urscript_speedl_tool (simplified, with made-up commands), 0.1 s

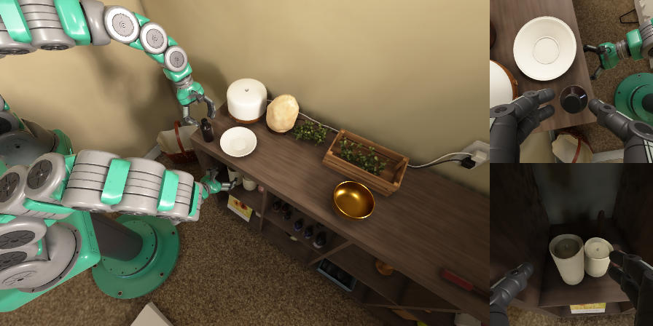R -115 919 486, 47 54 70, 81 7 -59, 96, tips 0 -57 145, 12 56 147, -12 56 147. L -171 630 572, 25 95 -16, -77 9 -63, 42, tips 0 30 145, 12 -29 146, -12 -29 146. Camera 1127, -2 86 51, 100 2 0

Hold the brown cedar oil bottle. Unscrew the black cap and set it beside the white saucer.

right: speedl(in_tool([0.073, 0.037, -0.148, 0.44, 0.17, -0.22]), a=5)
right: rq_move(60)
right: set_thumb([0.000, 0.000, 0.000])
right: set_index([0.000, 0.000, 0.000])
right: set_middle([0.000, 0.000, 0.000])
left: speedl(in_tool([0.011, 0.003, 0.006, -0.27, -0.49, 0.30]), a=5)
left: rq_move(170)
left: set_thumb([0.000, 0.000, 0.000])
left: set_index([0.000, 0.000, 0.000])
left: set_middle([0.000, 0.000, 0.000])
